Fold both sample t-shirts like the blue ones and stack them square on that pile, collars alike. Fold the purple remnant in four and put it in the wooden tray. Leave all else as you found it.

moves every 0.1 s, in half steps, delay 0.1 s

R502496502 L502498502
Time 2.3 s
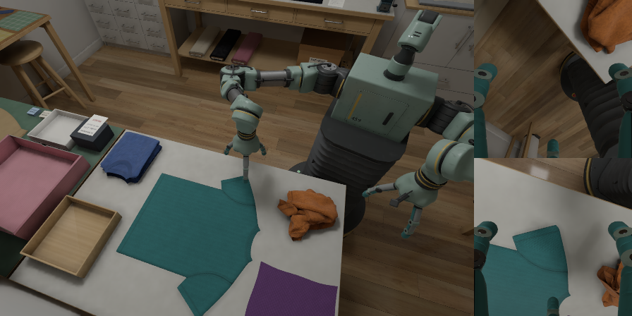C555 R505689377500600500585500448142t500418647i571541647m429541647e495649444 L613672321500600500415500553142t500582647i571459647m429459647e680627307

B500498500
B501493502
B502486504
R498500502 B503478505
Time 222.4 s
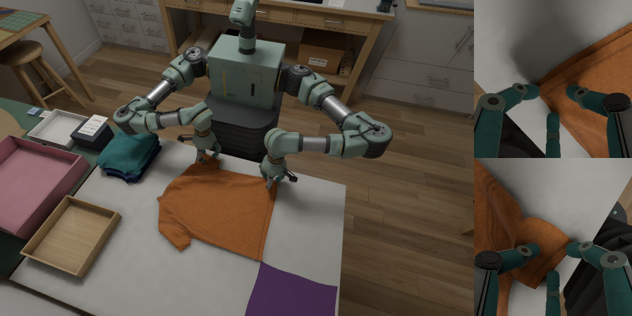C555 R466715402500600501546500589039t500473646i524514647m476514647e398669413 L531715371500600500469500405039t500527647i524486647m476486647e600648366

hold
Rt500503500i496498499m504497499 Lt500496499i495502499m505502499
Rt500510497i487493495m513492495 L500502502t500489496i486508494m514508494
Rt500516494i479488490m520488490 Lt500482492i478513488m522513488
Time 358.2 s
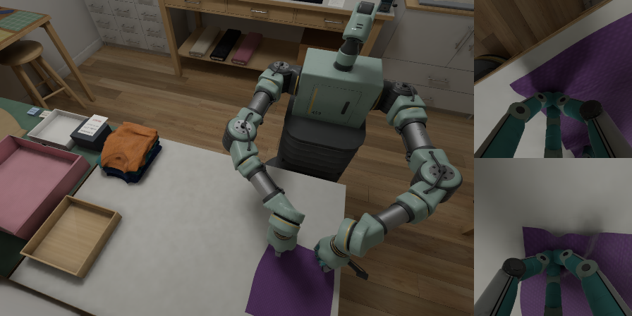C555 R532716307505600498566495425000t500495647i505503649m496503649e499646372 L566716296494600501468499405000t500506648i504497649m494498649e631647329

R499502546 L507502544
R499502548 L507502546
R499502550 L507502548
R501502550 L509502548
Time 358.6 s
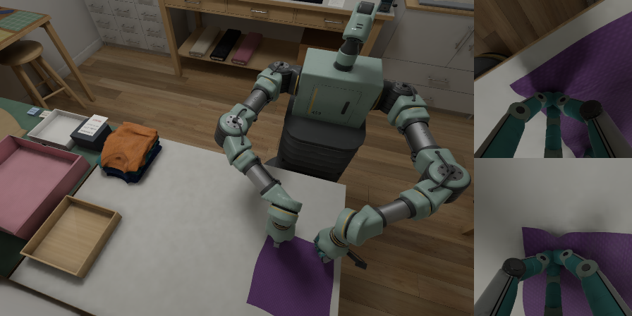C555 R531716314505600497566495425000t500495647i505503649m496503649e493644375 L567716303494600501468499405000t500506648i504497649m494498649e635646328

R499502550 L509502548
R501502550 L507502548
R501502550 L505502548
R501502550 L505502546
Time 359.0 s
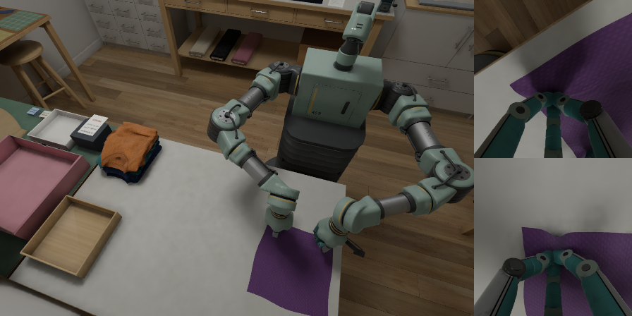C555 R531716322505600497566495425000t500495647i505503649m496503649e487642379 L568716311494600501468499405000t500506648i504497649m494498649e639646328

R501502548 L505502546
R501502546 L505502544
R503502544 L503502542
R503502542 L503502538
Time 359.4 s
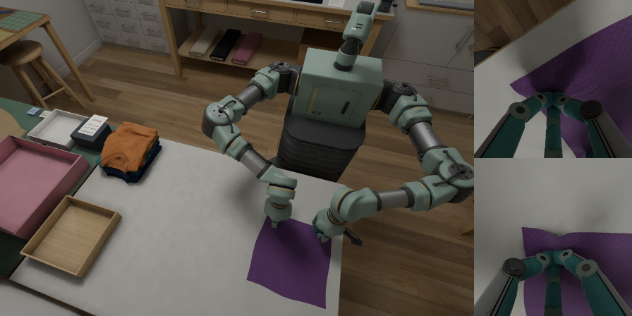C555 R532716330505600497566495425000t500495647i505503649m496503649e483641383 L569716318494600501468499405000t500506648i504497649m494498649e641646328

R505502538 L503502536
R505502534 L503502532
R503502528 L503502528
R502502520 L502502520
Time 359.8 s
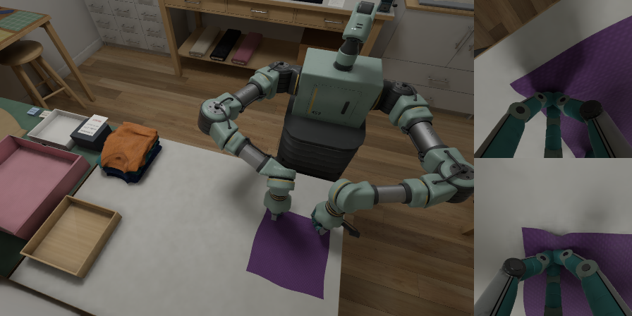C555 R532716337505600497566495425000t500495647i505503649m496503649e480640386 L569716324494600501468499405000t500506648i504497649m494498649e642646328

hold
hold
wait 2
Rm539477460 L502500502m540522460
R500492502t500527480i464479465m535479465 L502490502t500471479i465521465m537520464
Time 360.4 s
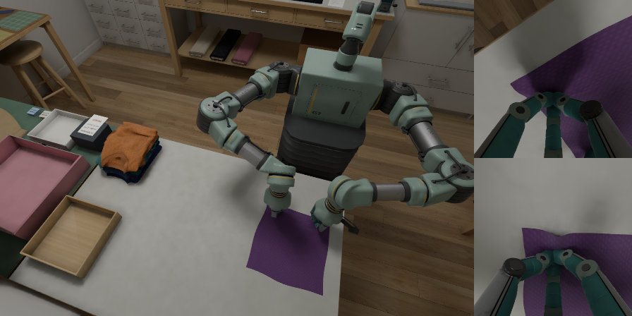C555 R532716339505600498566495425000t500495647i505503649m496503649e479640387 L569716326494600501468499405000t500506648i504497649m494498649e642646328

R498482500t500516490i477487482m522487482 L502480500t500483489i478513482m523513482
R496470498t500499498i498499495m501499495 L500468496t500501497i500501495m502500495
R496466498t500499499i501501497m499500498 L500466494t500500499i501500498m500500498
R496470496500496502500t500493499i506504498m494503498 L502470492500506500500t500507499i507496498m494496498
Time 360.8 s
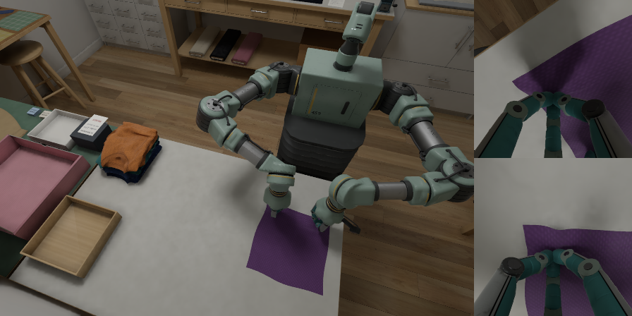C555 R532713339505600498566495425000t500492647i506503648m494504647e479638387 L569713326494600501468500405000t500508647i506496647m493497648e642644328

R496478494500490502500t500497500i502502499m497501499 L502478492500512498500t500503500i503499499m498498499
R492484492500484504500t500493500i506503500m494504500 L502484488498518496500t500507500i506497500m494496499
R490486492502480504500t500496500i504502500m496503500 L502488488498520494500t500503500i504498500m497498500
R488488492502478506500t500494500i506503500m494504500 L504488486498522494500t500506500i506496500m494497500
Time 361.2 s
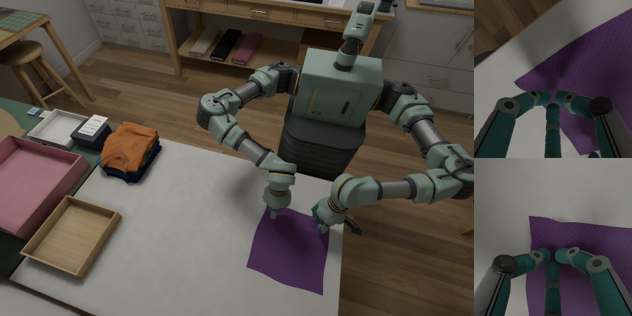C555 R530709337504600499571496429010t500486646i511506646m489506646e479636387 L569709324496600501461500408010t500513647i511494646m489494646e642641328

R486488490502476506500m496502500 L506488484498524494500i504498500m497498500
R486488490502476506500t500495500i505503500m494503500 L506488482498526496500t500506500i505497500m494497500
R482488490502476506500t500496500 L504490480498526496500m496498500
R480490490502476506500t500494500i505503500m495503500 L506492480498526494500t500505500i505497500m495497500
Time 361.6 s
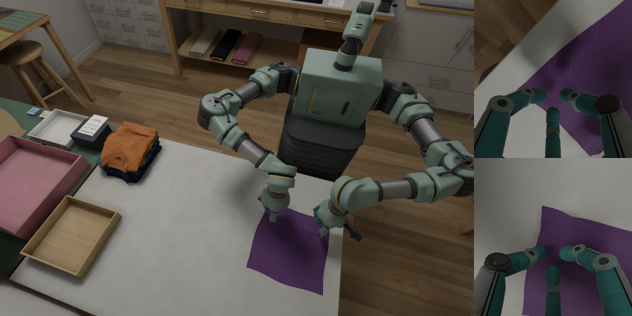C555 R528708335500600500580500440022t500481646i516509646m483510646e480635386 L570707321499600501448500415022t500519647i516491646m484491646e640638329

R478492488502476506500 L506492478498526494500t500504500
R478494486502476506500t500495500i505503500m495503500 L506492476498526494500t500505500i505497500m495497500
R478494486502476506500t500496500 L505492474498526494500t500504500
R478496486502476506500t500495500i505503500m495503500 L507494474498526494500t500505500i505497500m495497500
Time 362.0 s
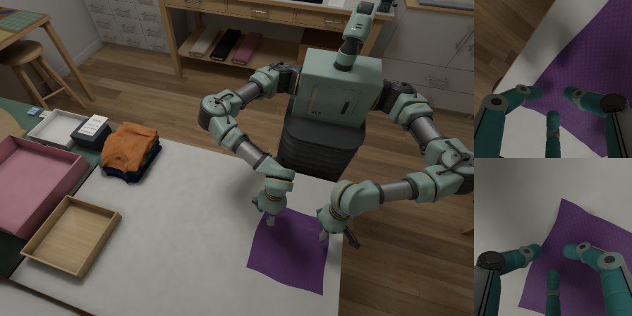C555 R523707333497600502588504453034t500475646i521512646m478513646e481636386 L571707316503600499435502424033t500525646i521488646m479488646e638636330

R478496484502478506500t500496500 L507496474498524494500t500504500
R478500484500482504500t500495500i505503500m495503500 L507498474498518496500t500505500i505497500m495497500
R478502482500488502500t500496500 L505502472500514498500t500504500
R476508482t500495500i505503500m495503500 L505506470t500506500i505497500m495497500
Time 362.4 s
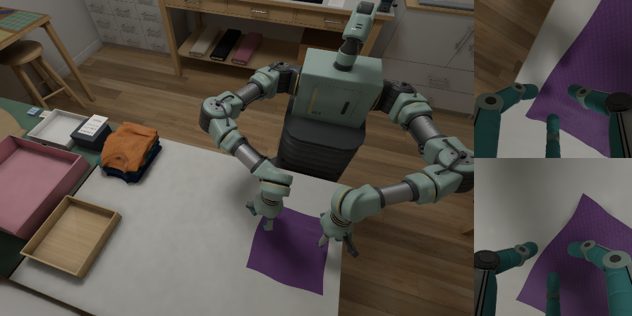C555 R519707330494600502593507465046t500469646i526515646m473516646e481637385 L572706311506600498425503434045t500531647i526485646m474485646e636634330

R476512480t500496500 L505514470t500504500
R478518480t500495500i505503500m495503500 L507518470t500505500i505497500m495497500
R480520480t500496500 L507520470
R482518482t500496500i504502500m496502500 L505520472t500504500i504498500m496498500
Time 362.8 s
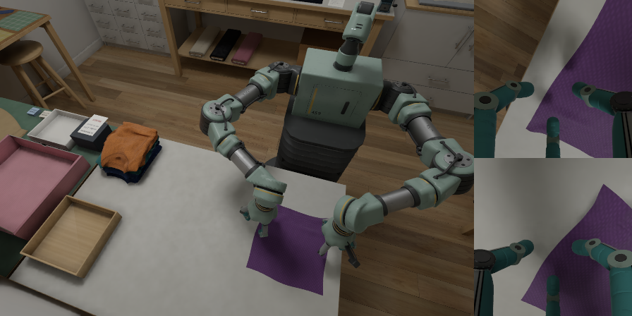C555 R515709326494600502594507466057t500463646i532518646m468518646e481640384 L573709305506600498424504436057t500536647i531482646m469482646e635636330

R484516486 L504518476498500500500t500503500
R490512492 L504514486m498499500
R496510498 L502510496
R500508500 L502508502
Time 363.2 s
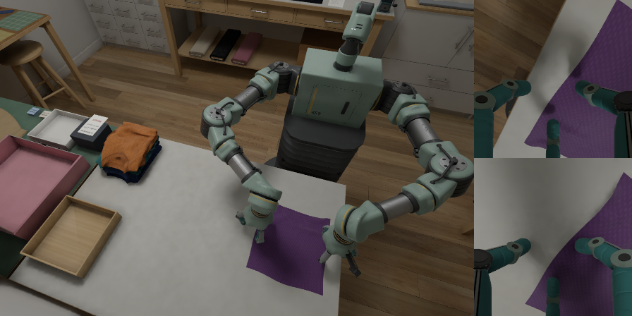C555 R512713323494600502594507466063t500460646i534520646m465520646e482643383 L573713301506600498424504436063t500540647i534480646m466480646e634639329

R500510502 L502510502
R500512502 L502512502
R502512502 L502512502
R502510502 L502510502
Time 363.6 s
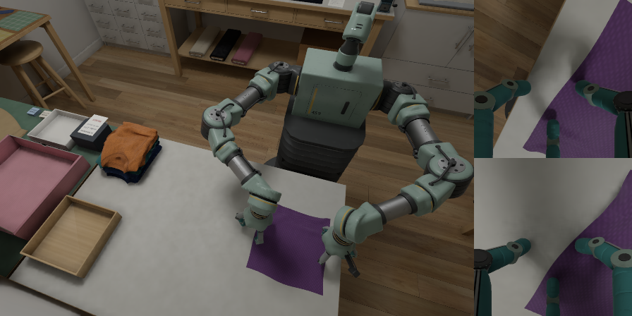C555 R512715323494600502594507466064t500460646i535520646m465520646e482645383 L573715301506600498424503436064t500540647i534480646m465480646e634640329

R502508502 L502508502
hold
L502502502
hold
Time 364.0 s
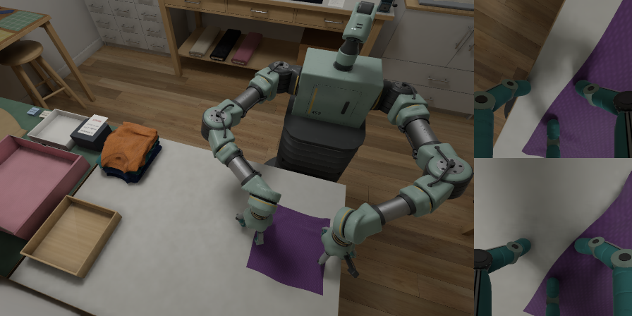C555 R512716323494600502594506466063t500460646i534519646m465520646e482646383 L574716301506600498424503436064t500540647i534480646m465481646e634641329

Ri500501501
Rm500500501
hold
R502504502t500505499i494497499m506497499 L500502502t500493499i492504499m508504499
Rt500511497i486493496m514492496 L498504502t500486496i483510495m517510495
R504506502t500520494i475486491m525486491 Lt500476492i471517488m529516488
Rt500521494i475486490m525486490 Lt500475491i471517485m529517485
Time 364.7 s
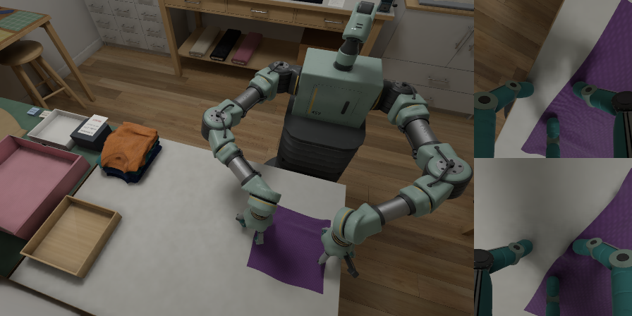C555 R512716323494600502594506466052t500465645i529517645m470517645e482646383 L573717301506600498424503436049t500534645i527484645m472484645e633642329

R504498502t500494503i508505504m492504504 L500498504t500508504i511493505m489494505
R504496502t500489505i515509507m485508507 L498496504t500515507i519489510m481489510
R504496502 L498496504
R504500502t500499502i508504504m494504503 L498500504t500507503i506496503m494496503
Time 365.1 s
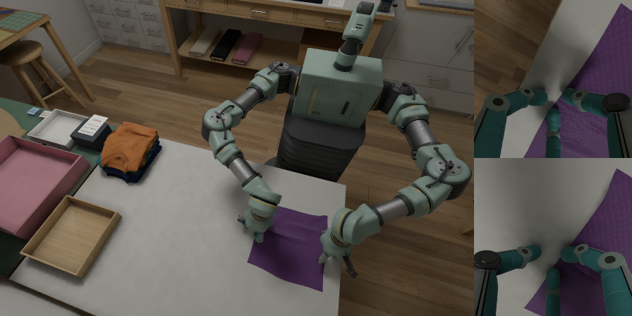C555 R512717323494600502594507466034t500471645i520512644m480512644e482646383 L573717301506600498424503436031t500524644i520489644m480489644e633642329

R504502500t500501501m496503503 L498502502t500518503i497502499m502501500
Rt500503500i501501502m499501502 L498502502t500524502i480511491m518510492
R504504500t500505498i496498499m505498499 L498504502t500489493i453527474m546526475
R504504500t500510497i489494496m512494496 L498506502t500482493i461523480m539522481
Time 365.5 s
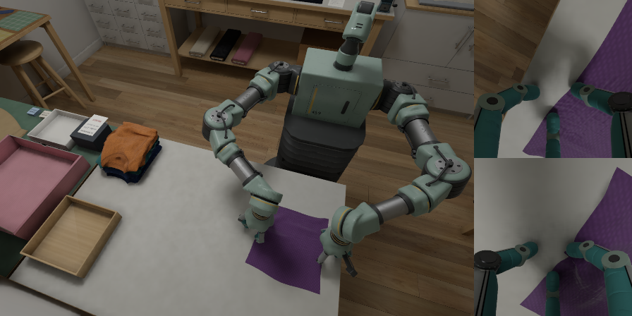C555 R513716323494600502594507466041t500470647i524513646m476513646e482646383 L572716301506600497424503435041t500539647i520488644m480489644e633641329

R504504500t500516494i481490491m519490491 L498504502t500476491i472516483m528516483
R504502502t500515494i481490491m519490491 L498498504t500492497i473508485m527508485
Rt500515494i483490491m517490490 Lt500503506i518485506m482485506
R506496504t500506499i493496498m507496498 L498496506t500501506i517485505m484485505
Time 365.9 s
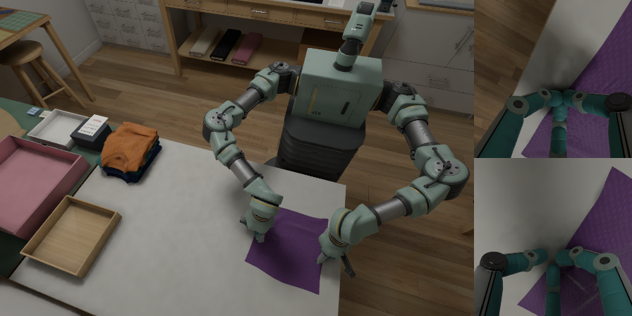C555 R513717322494600502594507466005t500486641i508505639m492505639e483647382 L572717301506600498424503435010t500520640i505508642m495508642e632642329

R504496502t500489507i513509509m487509509 Lt500501505m482485504
R504498500t500488506m487509508 L498500502i506490502m490487502
Lt500502502m494488502
Ri507504503m493504503 Lt500503502m496490501
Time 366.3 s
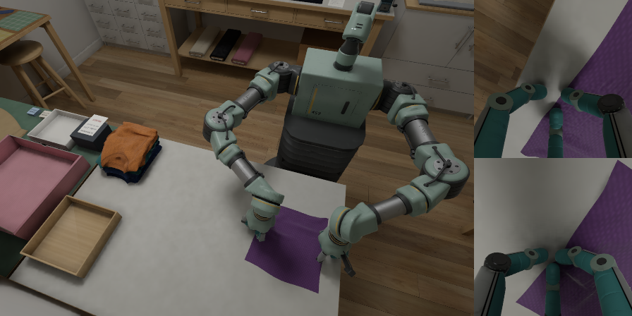C555 R514717322494600502594507466015t500482645i513507644m488507644e483646382 L571717302506600497424503435025t500520646i520493646m481493646e632642329

Rt500499500i506504502m494504502 Lt500504502m497493502
Ri507504503m493504503 Lt500505502
R502502502i507504503 Lt500505502
Ri506504503m494504503 Lm498499502
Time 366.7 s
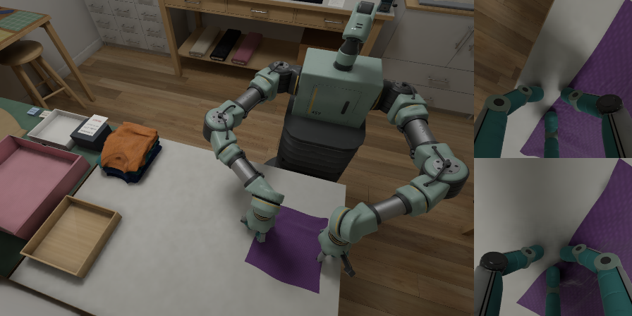C555 R514717322494600502594507466024t500478646i517509645m483510645e483646382 L571716302506600497424503435029t500520646i519489647m479485646e632642329

Ri506504503m494504503 Lt500505501m499500501
Ri506504502m494503502
Ri506504502m494503502 Lm499501501
R502504502i506504502m494503502 Lm499501501
R502496504 L502496502m499502501
R502484504m495503502 L502484504m499502501
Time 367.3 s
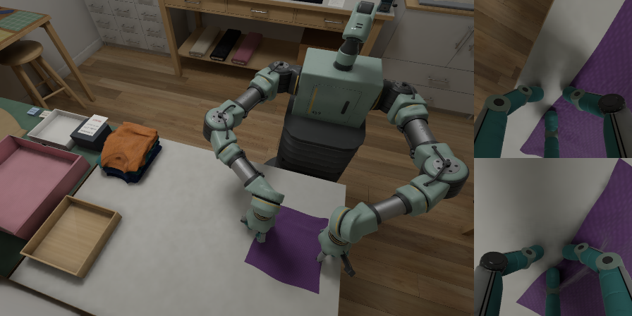C555 R514716322494600502594507466028t500478646i519511646m481511646e483646382 L571716302506600498424503435030t500523647i519489647m480486647e632642329

R504476506 L502476506m499502501
R504470508500498500500i500500501m501500500 L502470508500502500500t500499500m501502500
R506476510500490500500i496498499m504498499 L502476512500508500500t500497499m502501499
R506484510500484498500i496497498 L502484512500514502500
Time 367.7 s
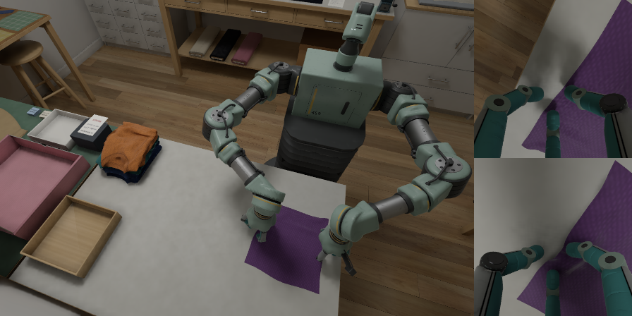C555 R514713323494600502594507466035t500478646i524514648m476513648e483644382 L571714302506600498423503436031t500525647i519489647m479488648e632639329

R512492510500478498500m503498499 L500492514502520502500
R514494510500476496500i498499499 L496496516502522502500
R520496510500474496500 L492494522502524502500
R522496512500474496500 L491494526502524504500
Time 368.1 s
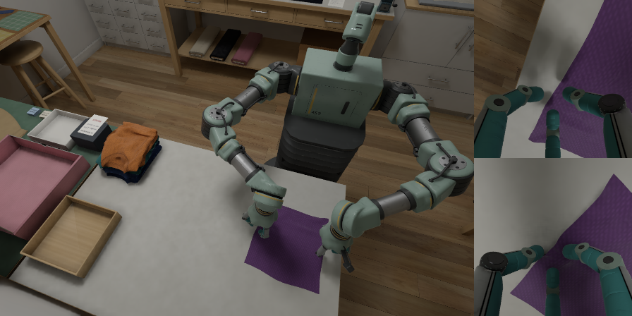C555 R516712324495600501597506478029t500478646i520511646m480511647e482644383 L571712304505600498417503444028t500522647i519489647m481489647e633638330

R526496513500474498500 L489494530502526504500
R528494511498472498500 L489496530502526504500
R530494511498472496500 L489496532502526504500
R528496513500472496500 L491496532502524502500
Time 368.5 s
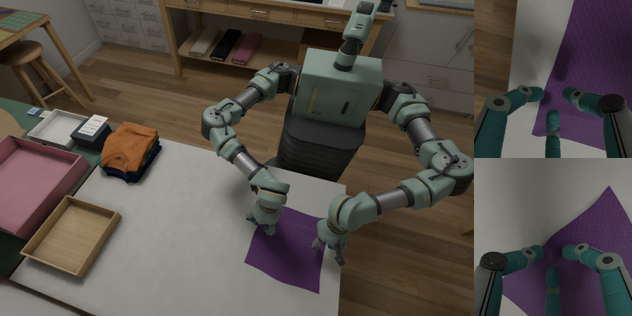C555 R520711326496600501600504494028t500478646i519511646m480511647e482645383 L569711309503600498409502458028t500522647i519489647m481489647e634637330

R526496515500474496500 L493496532502524502500
R524496518500474496500 L495498530502524502500
R520498518500478498500 L497498528502522504500
R516500518500480498500 L500500524502516504500
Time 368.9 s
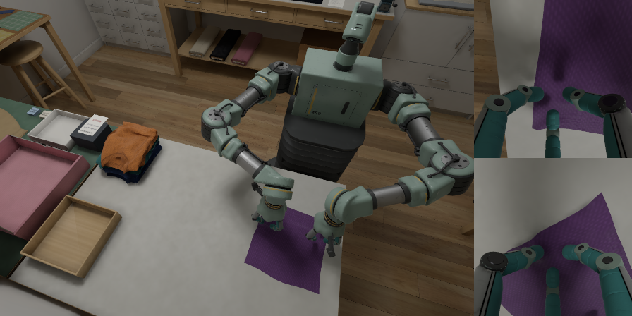C555 R525711328499600500599501511028t500478646i519511646m480511647e482646383 L567711314501600499404501472028t500522647i519489647m481489647e634637330

R514508518 L502508524500510502500
R512518520500494498500 L504520522
R510526520 L504526520
R506528518 L504528518
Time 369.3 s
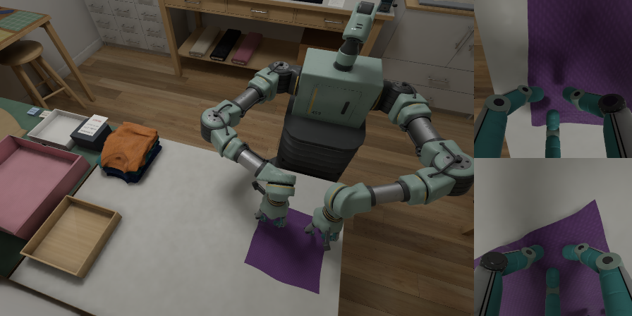C555 R527713331500600500598500520028t500478646i519511646m480511647e481647384 L567713318500600500402500480028t500522647i519489647m481489647e635638329

R504520516 L506518514
R502508512 L506508512
R502502512 L506500508
R502502512 L506500510
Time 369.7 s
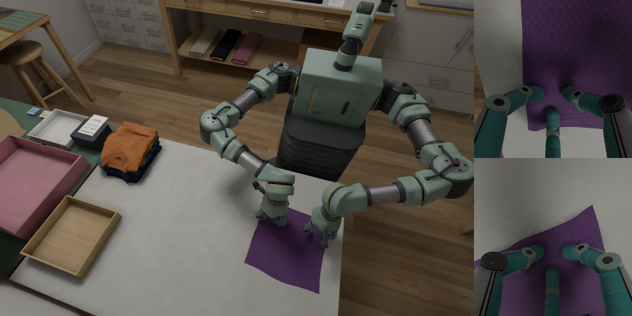C555 R528716334500600499598500520028t500478646i519511646m481510647e480650385 L567716321500600500402500480028t500522647i519489647m481489647e636640329

R502502510 L508500508
R500500510m500502500 L508500508
Rt500500501i501500501
Rm501502500
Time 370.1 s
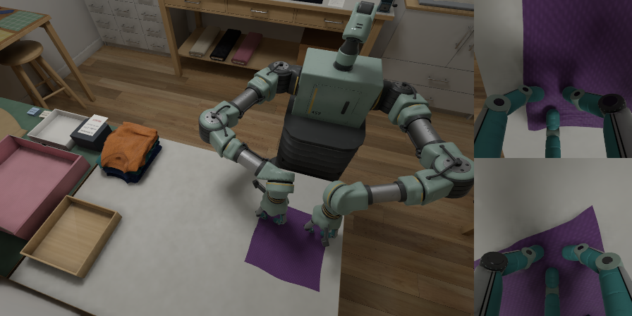C555 R528716335500600499598500520027t500478646i518511646m481510646e479650385 L568716322500600500402500480028t500522647i519489646m482489646e637640329

Lt500499500m499499500
Ri502500501
Rt500499500m500499500
Rt500498500
L502500504i501499500
Ri503500501 L504500508
Rt500499501 L504500510
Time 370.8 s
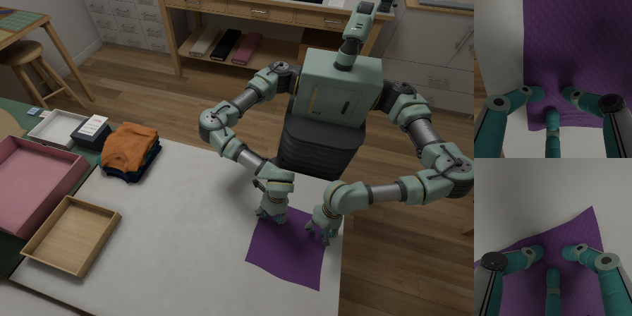C555 R528716335500600500598500520027t500478646i518511646m481511646e479650386 L569716322500600500402500480028t500522647i519489646m481489646e637640329

L504500512
R500502502i504501501 L504500512m500500501
L504500512
hold
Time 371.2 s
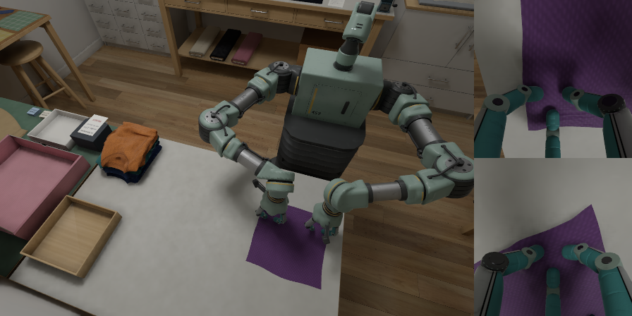C555 R528716335500600500598500520027t500479647i519511647m481511646e479650385 L569716324500600500402500480028t500522647i520489646m482489646e637640329

Li500499501
hold
Rt500498501 Li499499501m498499501
hold
Lm498499500
Li500499500m498499500 B495500500
Rt500497500 Lm498499500 B483500500
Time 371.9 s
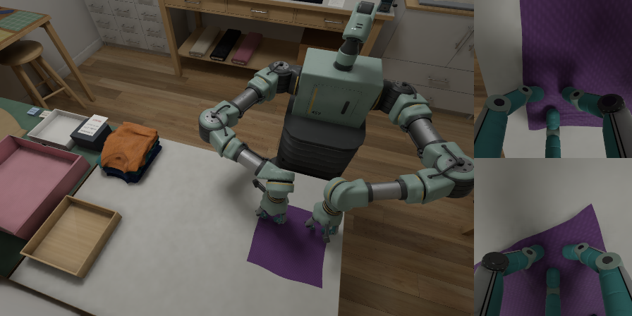C555 R528716335500600500598500520028t500479647i519511647m481511646e479650385 L569716324500600500402500480027t500522647i519489647m482489647e638640329

B467500500
Lt500501500m498499501 B453500500
L506500514 B444500501
Rt500502500i497499499m503498499 Lm498499501 B439501501
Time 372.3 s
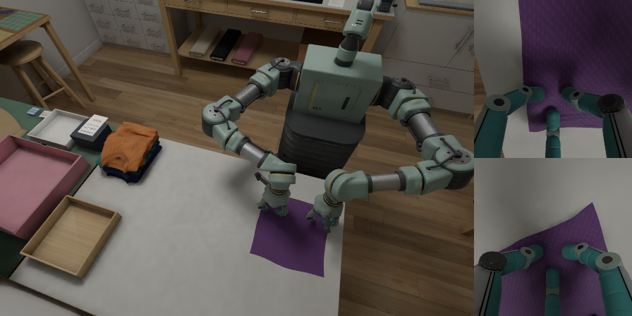C555 R532716346500600500598500520028t500477646i519510646m481510646e482649397 L573717335500600500402500480027t500522646i518489646m481489646e642639340

R500502502t500507498i492496497m508496497 B439501500
Rt500510497i488494495m511494495 Li501500500 B444500500
Rt500499501i503502501m497502501 B454500500
Rt500495502m493504503 B467500501
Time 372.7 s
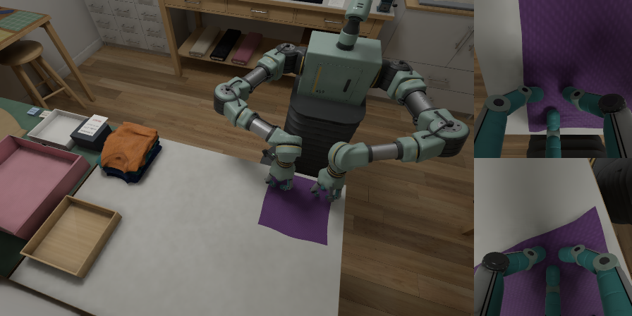C555 R540717371500600500598500520014t500483645i513507644m488507644e490650420 L581716359500600499402500480029t500522646i519488647m480489647e649640363

Lm499499501 B483500500
hold
hold
Rt500498501 Lm500499500
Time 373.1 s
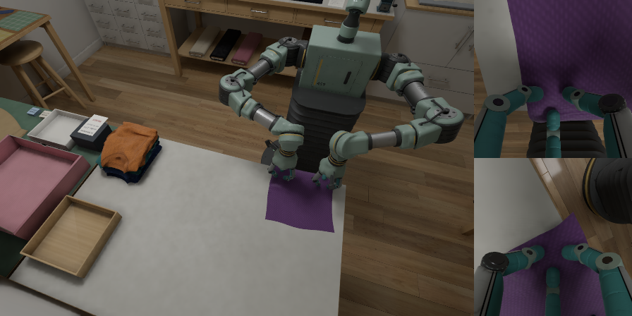C555 R543716379500600499598500520026t500479646i519511646m482511646e493650428 L584716368500600500402500480029t500522646i519489647m480489647e652640372

Rt500497501
Ri500500501
Rt500497501m498501501 Lm501500500
Rt500497501m498501501 Lm500499501
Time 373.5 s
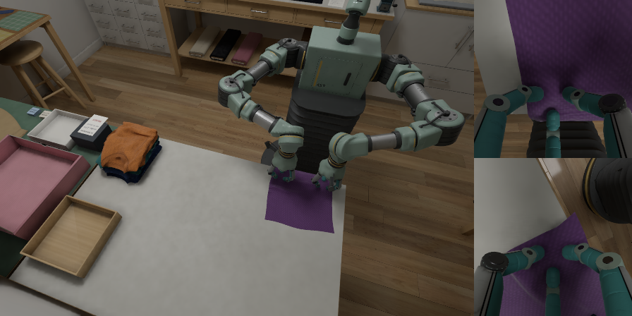C555 R542716378500600500598500520026t500479646i519511646m482510646e493650428 L584717367500600500402500480029t500522646i519489646m480489646e652640372

Lm500499501
hold
Ri502501501 Li499500500
hold
R500498502t500497502m498502501 L502498502
R502498502500502500500 L500498500500502500500i500500501
R502498504i503501501
R502500508500506500500i502501501 L500498498500506500500
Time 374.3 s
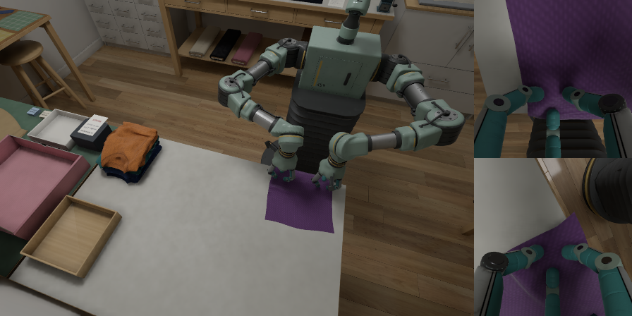C555 R543716378500600500598500520028t500478647i519511647m480511647e493650428 L584716367500600500402500480028t500522646i519489647m481489647e652640372

R502500510500508500500i501500500m501500500 L500500498500508500500i501500500m499499501
R504500510500510500500i499500500 L500500496500510500500
R504502512500510500500t500498500 L500500496498510500500
R504502512500508500500t500499500 L500500494498510500500m500499500
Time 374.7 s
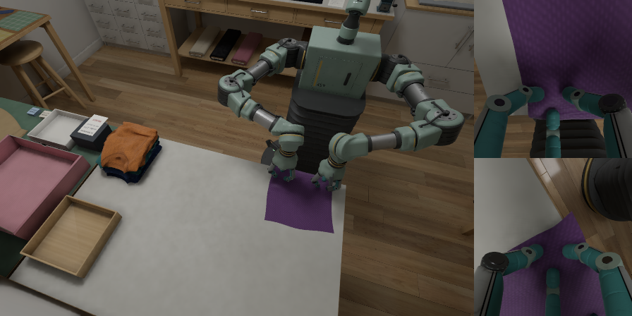C555 R543716379500600499599500516030t500477647i520511647m480511647e493649428 L583716367500600500401500484028t500522646i519489647m481489647e651640372

R504502512500508500500 L500500494498508500500
R504502510500508500500 L500500496500508500500
R504502510500508500500i501500500 L500500498500508500500
Rt500500499 L500500498
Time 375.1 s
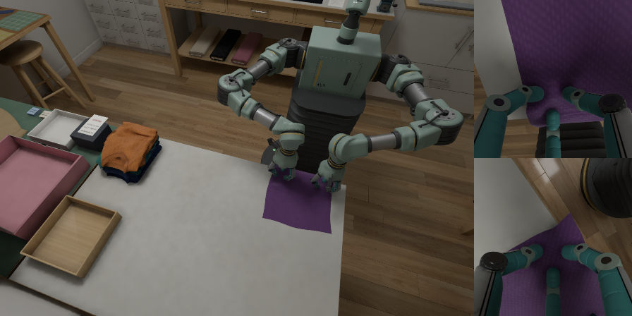C555 R544716380500600499599500511028t500477647i518511647m481511647e493648429 L583716366500600500401500489029t500522646i519489647m480489647e651639372

Rt500501500i501501500
R500502504502502500500
Rt500501500m500500499
Ri501501500
